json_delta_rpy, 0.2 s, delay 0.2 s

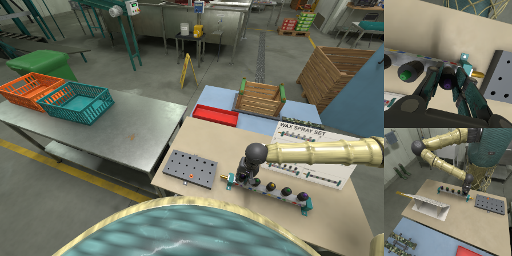R 480 -200 66, 0 0 -100, 26 97 0, 30. Base. Camera 128 11 801, 66 10 -74, 15 -99 0

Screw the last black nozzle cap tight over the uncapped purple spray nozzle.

{"arm": {"position": {"x": 0.1, "y": 0.3, "z": -0.3}, "rotation": {"roll": -0.2, "pitch": 0.1, "yaw": -15.4}, "grip": 0.18}}
